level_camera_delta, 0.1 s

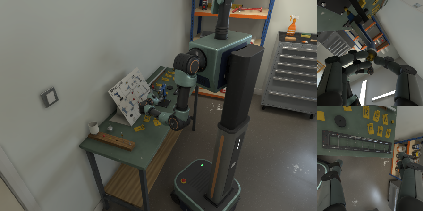R 290 715 1691, -20 86 46, 28 -40 87, 126, tips 0 -75 146, 12 74 147, -12 74 147. L -21 811 1353, 43 4 90, -68 -64 35, 7, tips 0 16 129, 12 -12 131, -12 -5 129. Base. Camera 979, -2 57 82, 100 3 0

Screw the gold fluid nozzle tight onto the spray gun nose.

R500500500i500500500m500500500 L502503499521500546493t500491495i500511494m500505497 B500500500
